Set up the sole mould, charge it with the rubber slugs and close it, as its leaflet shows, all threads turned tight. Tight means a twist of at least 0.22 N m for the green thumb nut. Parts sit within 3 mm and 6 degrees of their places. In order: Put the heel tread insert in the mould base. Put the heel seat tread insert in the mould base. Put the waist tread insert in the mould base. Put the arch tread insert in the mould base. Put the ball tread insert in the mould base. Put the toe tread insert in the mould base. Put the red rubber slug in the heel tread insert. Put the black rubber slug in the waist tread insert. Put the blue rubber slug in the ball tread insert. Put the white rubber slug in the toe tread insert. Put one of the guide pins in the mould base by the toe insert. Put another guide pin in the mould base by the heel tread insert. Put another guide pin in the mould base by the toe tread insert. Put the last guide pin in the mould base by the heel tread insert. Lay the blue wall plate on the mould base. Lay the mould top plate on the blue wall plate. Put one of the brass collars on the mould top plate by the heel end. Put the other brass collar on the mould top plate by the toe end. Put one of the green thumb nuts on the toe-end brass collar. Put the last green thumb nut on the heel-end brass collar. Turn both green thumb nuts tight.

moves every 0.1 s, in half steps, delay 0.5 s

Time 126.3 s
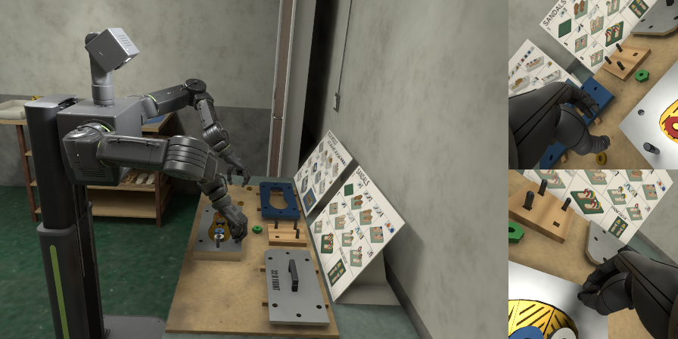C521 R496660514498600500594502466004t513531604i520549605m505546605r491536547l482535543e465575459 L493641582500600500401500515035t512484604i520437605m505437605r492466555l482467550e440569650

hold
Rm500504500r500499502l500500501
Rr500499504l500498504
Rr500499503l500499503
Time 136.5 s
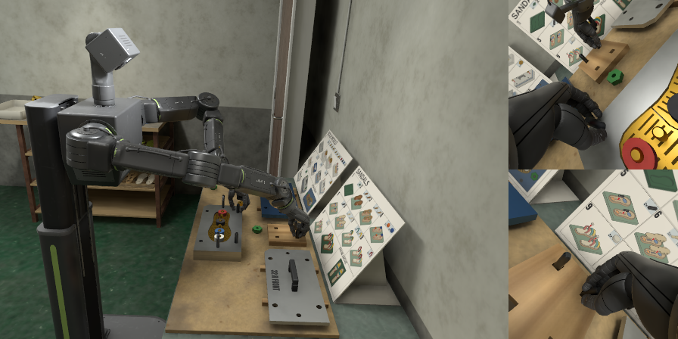C521 R548666535498600499598502517004t513531604i520546605m506549605r492534552l482533547e469593489 L495661567500600500401500515016t513475604i520447605m505446605r492466552l482466546e454580635

Rr500501498l500501499 Ll500500501
R496496498 Lr500501501l500500501
Ll500500501
hold
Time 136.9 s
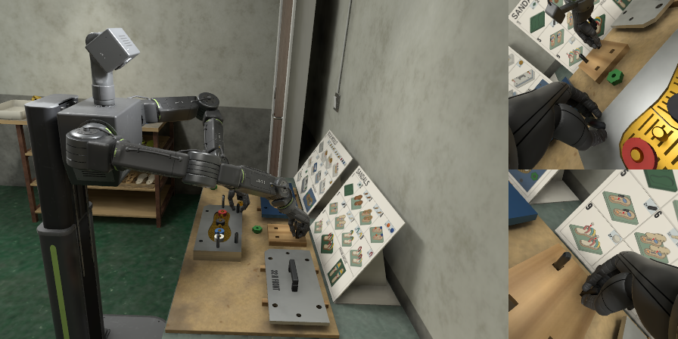C521 R548666535498600499598502517004t513531604i520546605m505549605r492534549l482533545e469593489 L495661567500600500401500515017t513475604i520446605m505446605r492466554l481467548e454580635

hold
R494474498 L498476500e500478498
R490448496500498500500 L500450498
R470414489500484500500 L506418496
R442398483500468500500 L518402492
R403412472500454500500t501511496m500494497r500501499l500501499 L562420481e506450480
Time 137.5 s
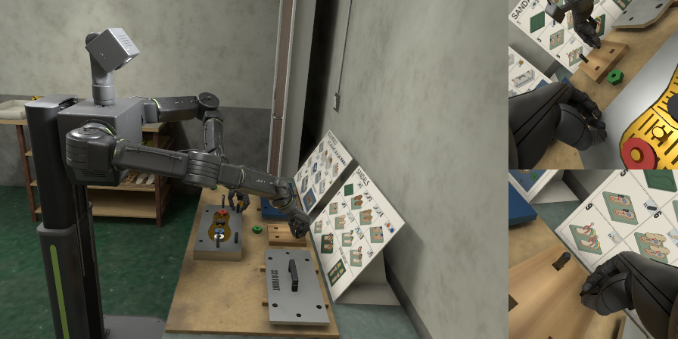C521 R548666535498600499598502517004t513531604i520546605m505549605r492535547l482534543e469593488 L495661567500600500401500515017t513475604i520446605m505446605r492466556l482467549e454580635

R369440463500446500500t501512495i498495498m500493497 L607452470e529470445
R345470459502442502500t501513495i498494498m500492497 L641480461
R335488456502442502500r500501500 L657492457
R331496456500442504500e445478383 L659496457
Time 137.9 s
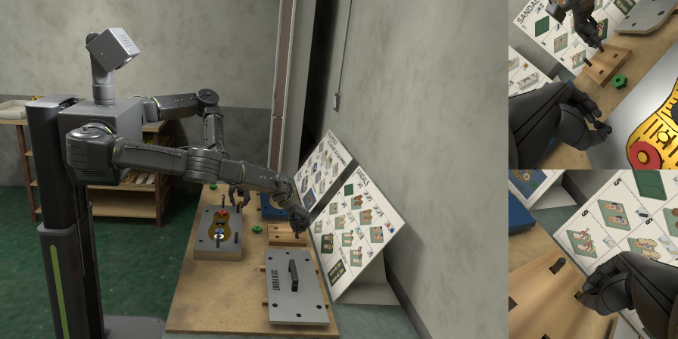C521 R547659534498600498598502519004t513531604i520545605m505549605r492535547l482534543e470588485 L495655567500600500401500515017t513475604i520446605m505446605r492467556l482467549e454576636

R329498456500442502500m499492496e440480395 L657500459
R329500458500442504500e438480407 L651508461
R329502458500442504500 L639524465
R333504458500442504500 L597546474
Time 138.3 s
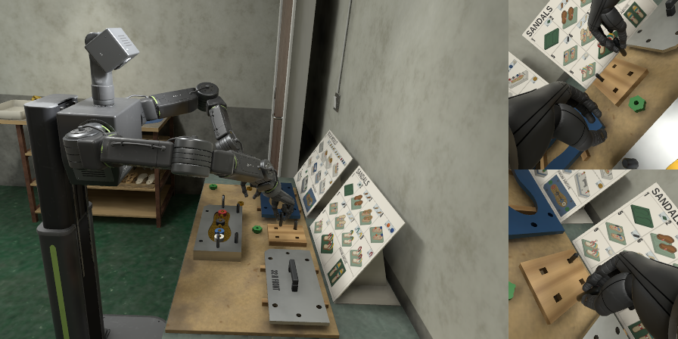C521 R529648529500600498589501545004t513531604i520546605m506549605r492535547l482535543e466576463 L509645563499600500401499515017t513475604i520446605m505446605r492467556l482467549e457569630

R339508460500444502500e430518422 L552564487
R363520469500450502500e441534439 L518554496
R392532478500460502500e455546455 L502532502
R434528487500474502500e474536477
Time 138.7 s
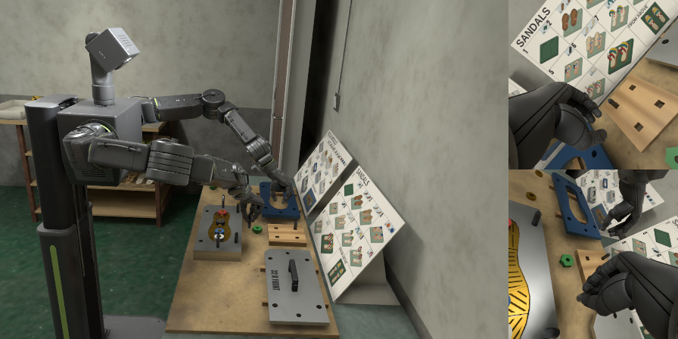C521 R502647522501600498570501572003t513531604i520546605m505548605r492536547l482535542e456572444 L536645557498600500401498515017t513475604i520446605m505446605r492467556l482467549e464574613

R468518495
Rt501510496i499495498m500493497
Rt501508497i499496498m500494497
hold
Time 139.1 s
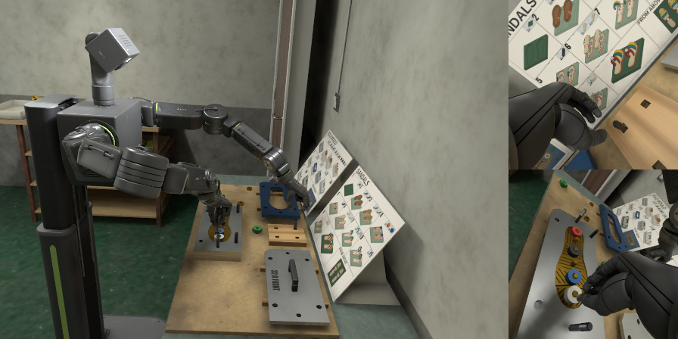C521 R477648515501600498545501590003t513531604i520545605m505548605r492536547l482535542e444574430 L548653553499600500401499515017t513476604i520446605m505446605r492467556l482467549e467585600

Ri499496499
Rm500495498
hold
R500500504 L496498504
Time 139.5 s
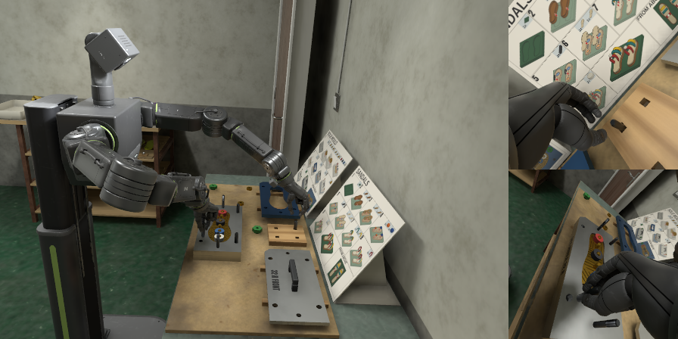C521 R469652513501600498534501594003t513531604i520545605m505548605r492536547l482535542e441579427 L548655553500600500401500515017t513476604i520446605m505446605r492467556l482467549e467586599

hold
hold
R498500502
hold
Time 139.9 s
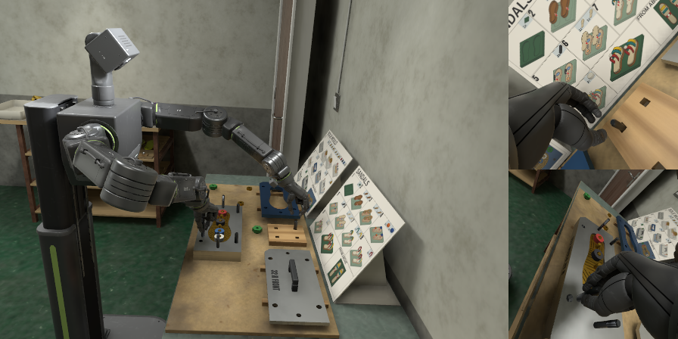C521 R469652513500600498534501594004t513530604i520546605m505548605r492536547l482535542e441579427 L548654553500600500401500515017t513476604i520446605m505446605r492467556l482467549e467586599

hold
R492504504
R486508506
R484512506
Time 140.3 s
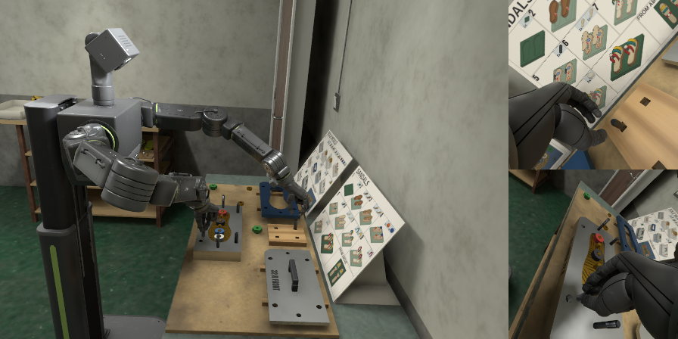C521 R469652514500600498534502594004t513530604i520546606m505548605r492536547l482535542e441579427 L548655553500600500401500515017t513476604i520446605m505446605r492467556l482467549e467586600

R488516504 L496500500
R492520502 L494512490
R494522502 L492524480
R496522502 L492536478
R498522502 L494544484
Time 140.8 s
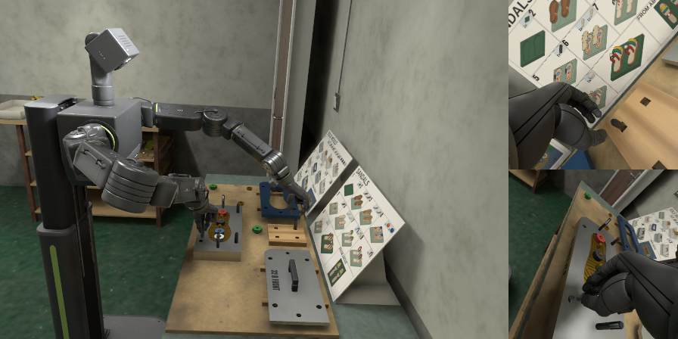C521 R468653514500600498534502594004t513530604i520546606m505548605r492536547l482535542e441579427 L548654553500600500401500515017t513476604i520446605m505446605r492467556l482467549e467586600

R498522502 L496544492e499528470
R498520502 L496542498e497528476
L496528502
R498506502
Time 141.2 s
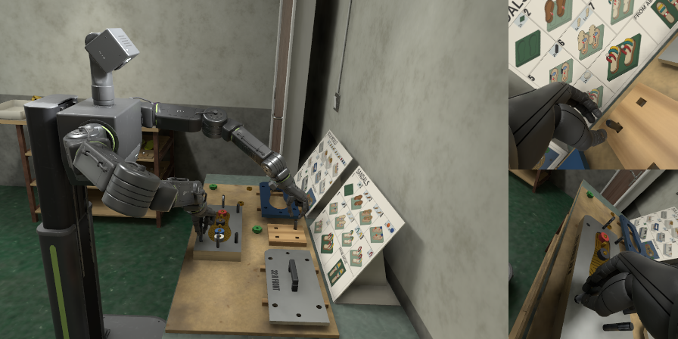C521 R467657514500600498534501594004t513530604i520546606m505548605r492536547l482535542e442582427 L548657551500600500401500515017t513476604i520446605m505446605r492467556l482467549e467587598

L496504502
Rt500507498i499497499m500496498 Lt500499500i500501500m500503500l500501501
Rt500502499i500499499m500498499 Lt500496500i500504500m500505500
Rt500499500i500501500m500501500 Lm500505500
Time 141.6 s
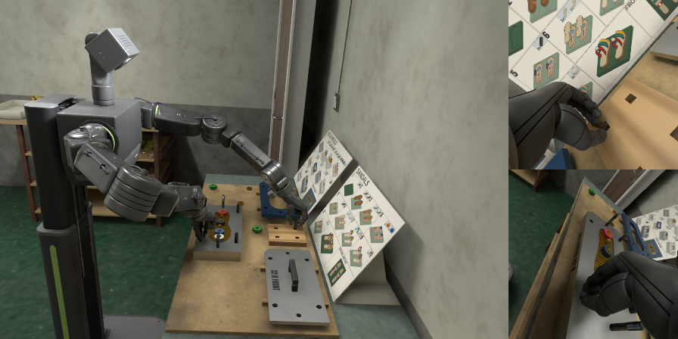C521 R467661514500600498534502594004t513530604i520546606m505548605r492536547l482535542e442584428 L548664550500600500401500515017t513476604i520446605m505446605r492467556l482467549e467592594

Rt500499500i500502500m500502500 Li500504500m500505500
Rt500499500i500502500m500503500 Lt500497500i500504500m500505500
Rt500498500i500503500m500503500 Lt500497500i500504500m500500499
Rt500496500i500504500m500504500 Lt500497500i500505500m500499499
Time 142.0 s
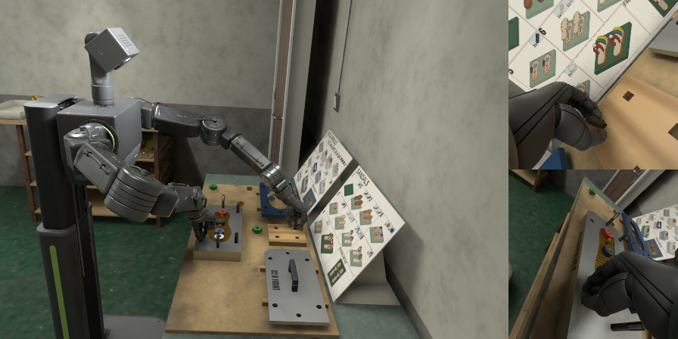C521 R467661514500600498534501594004t513530604i520545606m506548605r492536547l482535542e443584428 L548666550500600500401500515016t513475604i520446605m505447605r492467556l482467550e467593593

Lt500498499i500501499m500503498
Rt500498500i500505500r500499503l500499503 Lt501493497i499503498m499507498r500500498l501499498
Lt501491497i499504498m499508498
Rr500498506l501499505 Lm500506498r500500497
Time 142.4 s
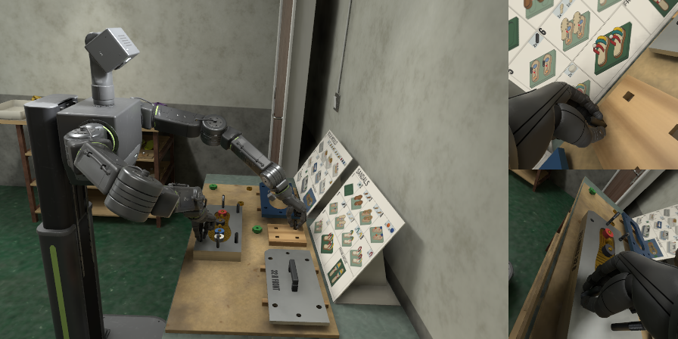C521 R467661514500600498534502594008t513528604i520548605m506551605r492536547l482535542e443584428 L548666550500600500401500515007t513471604i520451605m505452606r492467556l482468550e467593593

Rl500499503 Ll501500498
Rt500500501r500500503 Lm500504498r500500498
Rr500500502l500500501 Lr500500498l500500498
Rr500500502l501500502 Lr500500498l500500498
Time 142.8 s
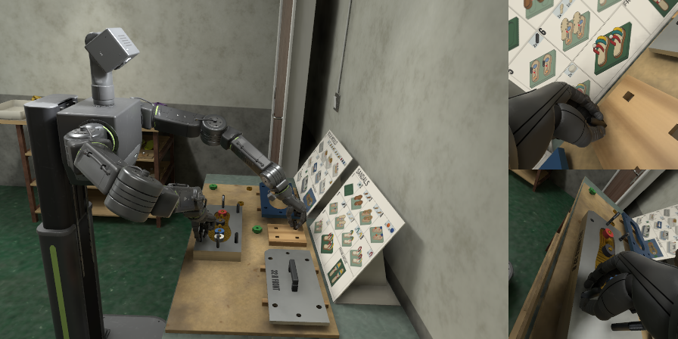C521 R467661514500600498534502594016t513525604i520552605m506554605r492535548l482534544e443584428 L548666550500600500401500515005t513470604i520452605m505453605r492467555l482467549e467593593

hold
L496498502t500492497r500500498l500500498
R496488502l500500501 L496486502
R496468502 L496462502
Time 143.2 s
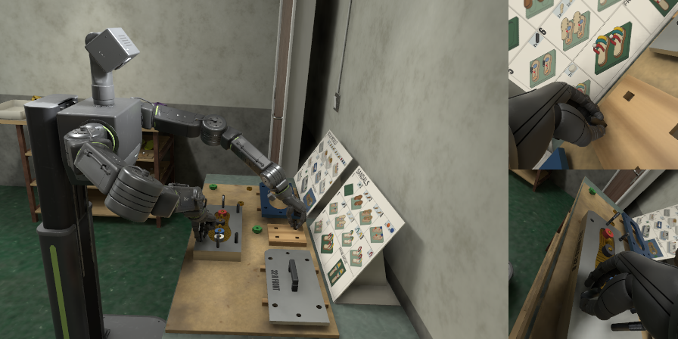C521 R467661514500600498534502594017t513525604i520554605m506554605r492534553l481533548e443584428 L548666550500600500401500515005t514470604i520452605m505453605r492467552l483467547e467593593

R500444500500510500500 L482432506500510500500r500499498l500499499
R504422498500526500500 L458404511500524500500
R512410494500546500500 L420404518500540500500e488410608
R524408491498564500500e484470488 L381424527500550500500t500491497i498506498m500505498r500499499l500499499
R544424481498578500500 L351456535500556502500t500490497m500506498
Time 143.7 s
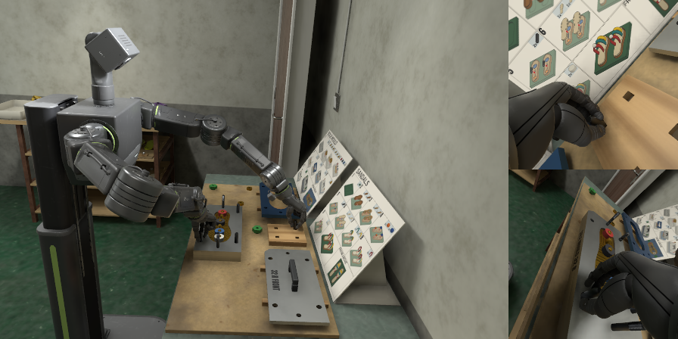C521 R467661514500600498534502594017t513525605i520554605m506554605r492534555l482533549e443584428 L548665550500600500401500515005t514469604i520452605m505453605r492467550l482467545e467593593

R567450469500584500500 L337480538498558502500t500488496i498507497m500506497
R587476460500586500500 L331494538498558502500r499499499
R599494454500586500500 L329500536498558502500
R599502454500582498500 L329500536500558504500e436482599
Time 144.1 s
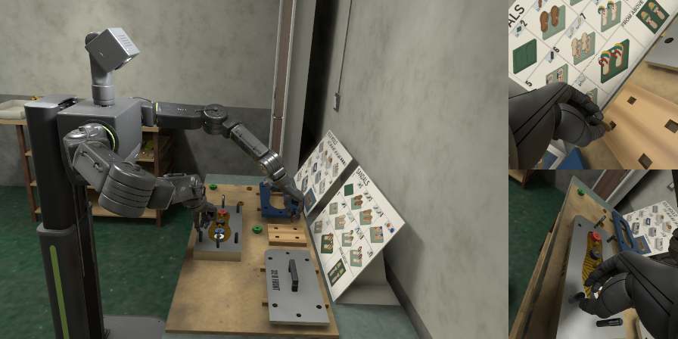C521 R468650514500600498545501589017t513525605i520554605m506554605r492534555l482533550e439580426 L543653551501600501403500525004t513469604i520452605m505453605r492466548l482466544e467583604

R587508460498572498500e533502527 L329500536500558504500e434478587
R563508471498554498500 L329502536500558504500e432488581
R536506483 L331506534500558504500e428508580
L347514531500554502500e434524569
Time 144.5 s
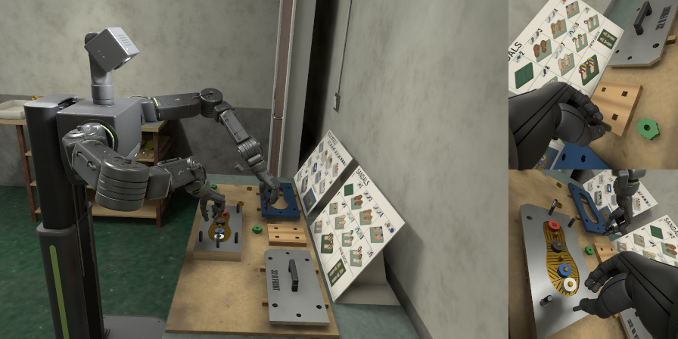C521 R477640509498600499579502561017t513525605i520554605m506554605r492534555l482533550e439578425 L519647556502600500416501554004t513470604i519452605m505454605r492465547l482465543e459574626

R502502498 L375530525500546502500e447540553
L414532516500532502500e467532531
L452524507e486520514
L480512502500508502500e496510504
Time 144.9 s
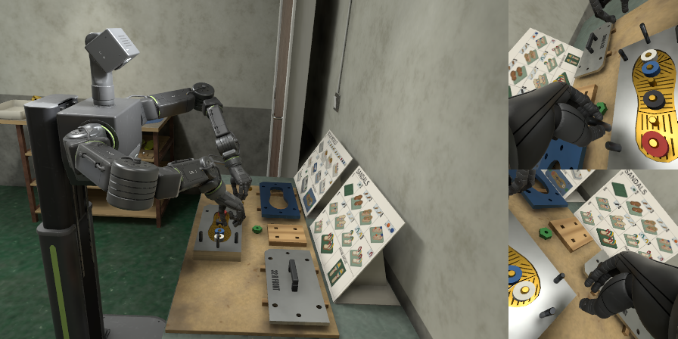C521 R492641503498600499597502523017t513525605i520554605m506554605r492534555l482533550e443578428 L491647562501600500438501578004t513470604i519452605m505454605r491465547l482465543e448571642

Lt499492498i500504499m500504499r500499500
L496500500
Lt499492497
Lt500492497m499505498
